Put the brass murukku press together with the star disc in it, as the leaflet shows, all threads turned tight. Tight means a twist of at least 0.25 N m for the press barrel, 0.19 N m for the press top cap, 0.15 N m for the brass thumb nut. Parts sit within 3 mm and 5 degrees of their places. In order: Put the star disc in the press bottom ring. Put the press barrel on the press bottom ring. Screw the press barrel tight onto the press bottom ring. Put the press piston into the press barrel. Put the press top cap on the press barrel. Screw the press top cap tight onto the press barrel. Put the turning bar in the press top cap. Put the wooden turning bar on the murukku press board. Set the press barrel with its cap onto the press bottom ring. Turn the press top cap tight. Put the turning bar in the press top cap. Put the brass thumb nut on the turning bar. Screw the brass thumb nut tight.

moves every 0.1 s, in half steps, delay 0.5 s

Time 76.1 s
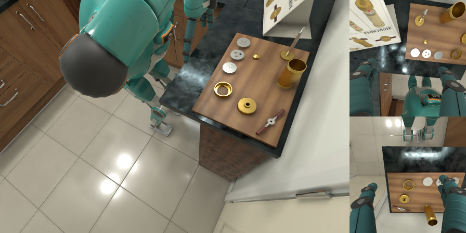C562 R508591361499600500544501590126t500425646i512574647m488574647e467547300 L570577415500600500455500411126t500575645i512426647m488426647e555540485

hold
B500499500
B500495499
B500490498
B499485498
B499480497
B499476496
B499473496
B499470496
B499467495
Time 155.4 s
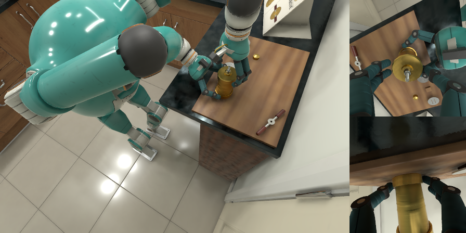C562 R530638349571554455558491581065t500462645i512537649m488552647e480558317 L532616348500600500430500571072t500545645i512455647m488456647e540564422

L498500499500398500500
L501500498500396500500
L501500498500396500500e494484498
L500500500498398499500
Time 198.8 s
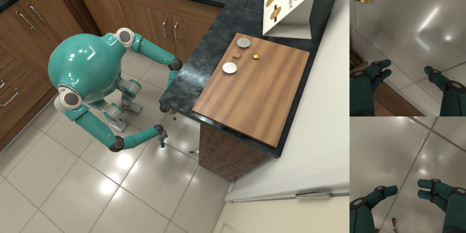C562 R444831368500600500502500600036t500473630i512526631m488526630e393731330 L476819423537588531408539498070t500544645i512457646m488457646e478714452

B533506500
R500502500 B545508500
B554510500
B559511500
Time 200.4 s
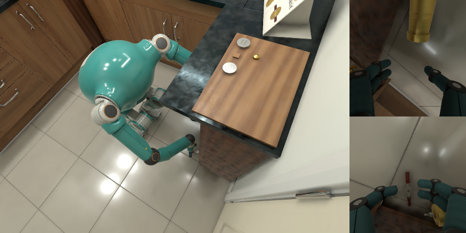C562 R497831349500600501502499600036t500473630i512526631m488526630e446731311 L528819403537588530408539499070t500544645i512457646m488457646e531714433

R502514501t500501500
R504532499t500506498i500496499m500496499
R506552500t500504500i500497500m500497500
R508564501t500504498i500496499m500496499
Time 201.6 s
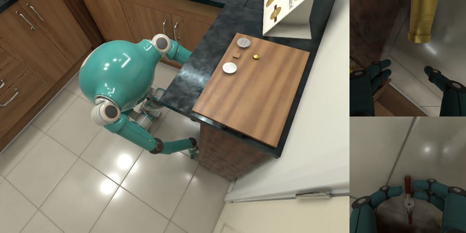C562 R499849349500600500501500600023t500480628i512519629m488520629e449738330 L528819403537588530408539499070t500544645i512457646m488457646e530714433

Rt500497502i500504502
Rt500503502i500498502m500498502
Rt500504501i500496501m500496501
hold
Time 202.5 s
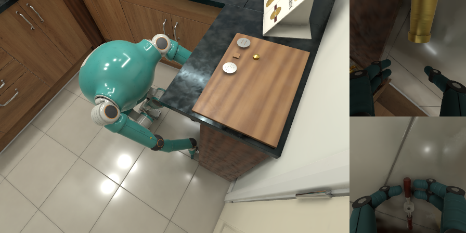C562 R499850349500600500501500600018t500482629i512517630m488517630e449738333 L528819403537588530408539499070t500544645i512457646m488457646e530714433

Rt500501499i500499499m500499499
Rt500506496i500496497m500496497
Rt500511493i500493495m500493495
Rt500511494i500492496m500491496
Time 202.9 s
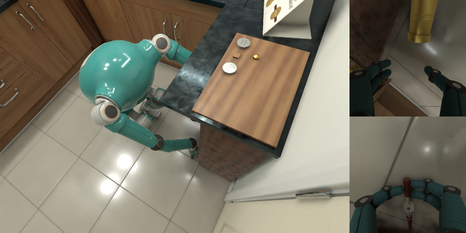C562 R499850349500600500501500600011t500484629i512512630m488513630e449738333 L528819403537588530408539499070t500544645i512457646m488457646e530714433

Rt500511495i500491496m500491496
Rt500510495
hold
hold
R499494497
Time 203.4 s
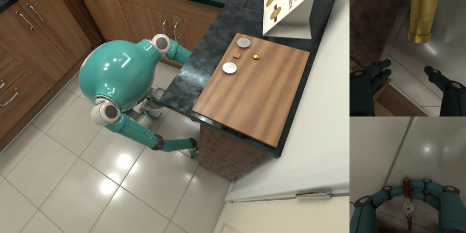C562 R499851349500600501501499600009t500486628i512512629m488512629e449738333 L528819403537588530408539499070t500544645i512457646m488457646e530714433

R499486497
R500482500
R500478500
R496470499
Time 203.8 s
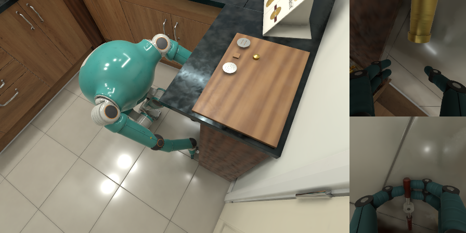C562 R499851349500600501501499600008t500487628i512511629m488512629e449738333 L528819403537588530408539499070t500544645i512457646m488457646e530714433

R487458494 L501500498
R469442485e477476414 L499502489
R453430475 L497504478499500502500
R438428464 L492508463
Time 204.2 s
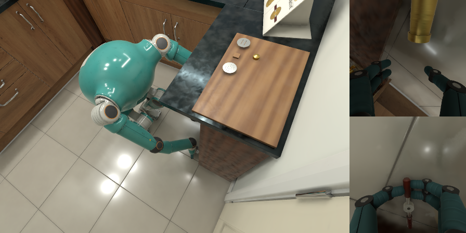C562 R498847349500600500501500600008t500486628i512511629m488512630e448738327 L528819403537588530408539499070t500544645i512457646m488457646e530714433

R428432456 L491512448501500503500
R423436454 L489514435501500504500
R422436452 L489514428498500506500
R425438453 L489514433
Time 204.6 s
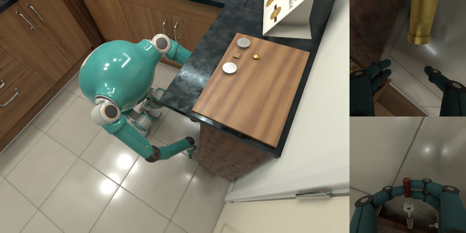C562 R492835346500600500501500600008t500486628i512511629m488512630e443733310 L528819401537588530408539499070t500544645i512457646m488457646e530715431

R430442457 L491512442499500504500
R448456467 L494508458
R465472479 L497506473
R482486490e490482486 L498504487
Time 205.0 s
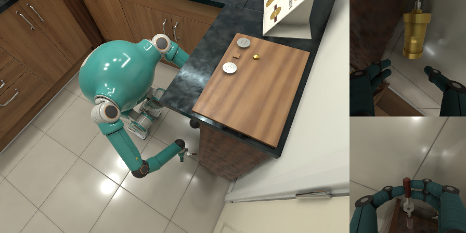C562 R476821335500600500501500600008t500486628i512511629m488512630e429724290 L526822388534589530407536499070t500544645i512457646m488457646e524718422

Rt500510495m500490495e502490494
R500500500
hold
R500500500 L500502500i500501500
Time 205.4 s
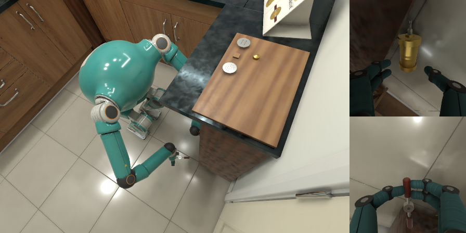C562 R465811328500600500501500600008t500486628i512511629m488512630e419716281 L524824378532590530406534499070t500544645i512457646m488457646e518721414

L502516505501502498500t500495500i500504500m500503500
L506532513500502494500t500498500i500502500m500502500
L511546517501502490500t500494500i500504500m500505500
L517554519501500490500t500501500i500499500m500501500
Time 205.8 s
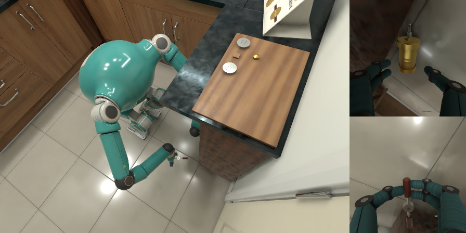C562 R464811328500600500501500600008t500486628i512511629m488511630e419714280 L524824378533590530406534499070t500544645i512457646m488457646e517721414

L516550516i500499500
L514538513m500499500
L511530510m500499500
L512524508
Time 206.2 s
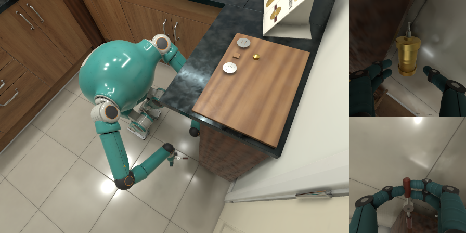C562 R464811328500600500501500600008t500486628i512511629m488511630e419714280 L526830380537588530408538500064t500541645i512460646m488459646e513725414

L507516505
hold
hold
hold
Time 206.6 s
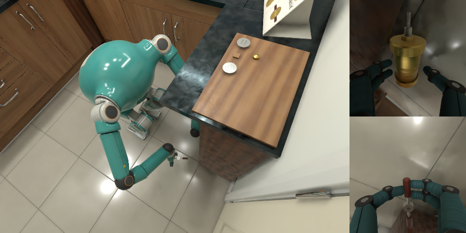C562 R464811328500600500501500600008t500486628i512511629m488511630e419714280 L529839383538587530409540500065t500542645i512459646m488460646e506731413

Lt500497500i500503500m500503500
Lt500495500i500505500m500505500
hold
Lt500495500i500505500m500505500
Lt500495500i500505500m500505500
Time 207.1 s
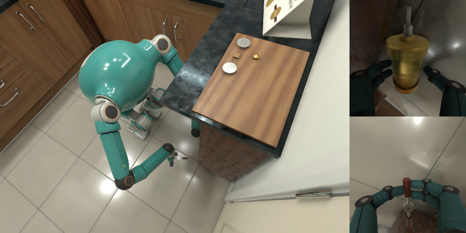C562 R464811328500600500501500600008t500486628i512511629m488511630e419714280 L530841383538587530408540500066t500542645i512459646m488460646e504732413

Lt500495500i500505500m500505500
L499500502t500495500i500500501m500499500
Lt500496499i500503499m500503499
Lt500484496i500513498m500513498
Lt500474492i500523495m500523495
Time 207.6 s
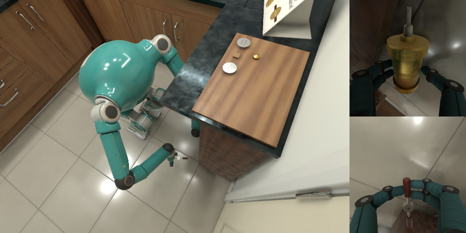C562 R464811328500600500501500600008t500486628i512511629m488511630e419714280 L530841383538587530409540500056t500537645i512463646m488464647e504732413

L500500500t500471490i500525494m500525494
Lt500470489i500525493m500525493
Lt500469489
hold
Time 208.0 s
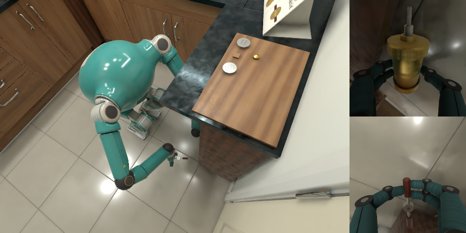C562 R464811328500600500501500600008t500486628i512511629m488511630e419714280 L530841383538587530409540500051t500533645i512465647m488465646e505732413

Lt500470489
L497500501
Ri500491496m500490494 L489498507
L479492512
L474480519496502505500
L476464519492504510500
L485442524488504515500
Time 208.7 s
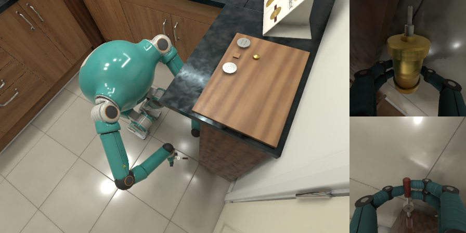C562 R464811328500600500501500600008t500486628i512511629m488511630e419714280 L530841384539587530409541500048t500532645i512467646m488467646e504732413

L486422523484504522500
L492416523483504524500
R500500500498500499500 L493424521483504524500
L494440517485504520500
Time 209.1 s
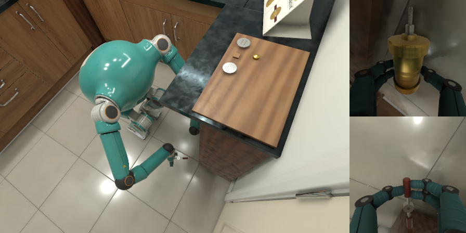C562 R464811328500600501501499600008t500486628i512511630m488511630e419714280 L525839387537589528408538500048t500532645i512467646m488467646e509730416

L496458511489502513500
L499476504495500507500
L500488500
hold
